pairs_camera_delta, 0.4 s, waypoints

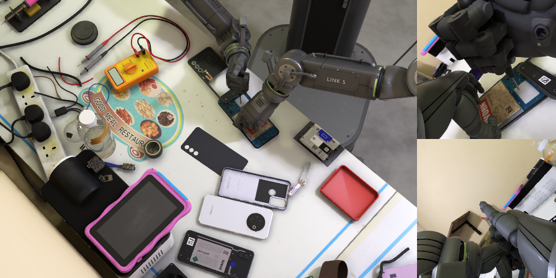R 113 -122 1403, 69 53 -50, -72 56 -40, 0, tips 59 78 67, 20 36 49, 5 35 43, -10 34 39, -24 31 41. L 108 -47 1498, 3 39 92, 80 -56 21, 29, tips 13 -11 91, 13 -68 91, 5 -37 62, -8 -33 56, -18 -33 50. Base. Camera 1380, -3 -39 -92

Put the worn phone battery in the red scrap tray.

R: position x=+0 y=+0 z=+1 rotation rx=+0.0 ry=+0.2 rz=-0.1 thumb thumb_x=-5 thumb_y=+3 thumb_z=+0 index index_x=+0 index_y=+2 index_z=-3 middle middle_x=+0 middle_y=+3 middle_z=+1 ring ring_x=-1 ring_y=+2 ring_z=-1 little little_x=+0 little_y=+1 little_z=-1 | L: position x=-1 y=-1 z=-4 rotation rx=+0.1 ry=+0.3 rz=+0.4 grip=+12 thumb thumb_x=+0 thumb_y=+8 thumb_z=+8 index index_x=+0 index_y=-7 index_z=+8 middle middle_x=+0 middle_y=+0 middle_z=+0 ring ring_x=+0 ring_y=+0 ring_z=+0 little little_x=+0 little_y=+0 little_z=+0 | base forward=+0 left=+0 turn_left=+0.0
